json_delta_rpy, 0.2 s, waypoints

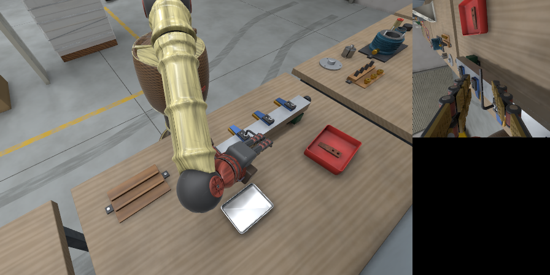R 649 -313 1038, 9 86 -50, -15 -48 -86, 36. Base. Camera 720 -649 1501, -37 48 -80, 81 59 -3

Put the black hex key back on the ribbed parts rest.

{"arm": {"position": {"x": 0.5, "y": -0.4, "z": -2.5}, "rotation": {"roll": 0.1, "pitch": 0.1, "yaw": -0.1}}, "base": {"forward": 0.6, "left": 0.5, "turn_left": 0.0}}
